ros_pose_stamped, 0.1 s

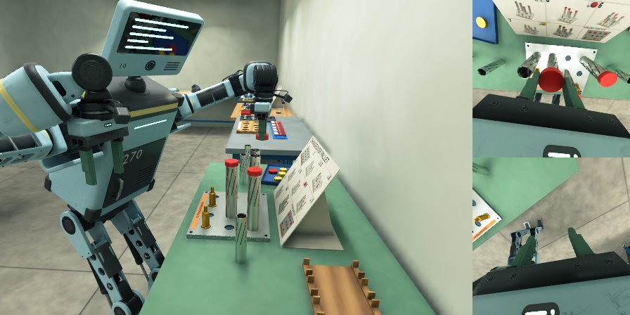R 342 -387 316, 0 1 -100, -1 -100 -1, 65. L 505 181 300, 0 1 -100, 20 -98 -1, 45. Base. Camera 836 -837 542, -37 88 -29, 92 40 2
right_pose: {position: {x: 0.3416, y: -0.3871, z: 0.3161}, orientation: {x: -1.000, y: 0.005, z: -0.002, w: 0.004}}
right_gripper: {position: 0.0646}
left_pose: {position: {x: 0.5047, y: 0.1805, z: 0.3005}, orientation: {x: -0.995, y: -0.101, z: 0.000, w: 0.007}}
left_gripper: {position: 0.0452}
base: {forward: 0.0000, left: 0.0000, turn_left: 0.000}

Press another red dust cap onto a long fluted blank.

right_pose: {position: {x: 0.3418, y: -0.3866, z: 0.3162}, orientation: {x: -1.000, y: 0.005, z: -0.002, w: 0.005}}
left_pose: {position: {x: 0.5038, y: 0.1709, z: 0.2985}, orientation: {x: -0.995, y: -0.101, z: 0.001, w: 0.006}}
left_gripper: {position: 0.0352}
base: {forward: 0.0001, left: -0.0001, turn_left: 0.000}
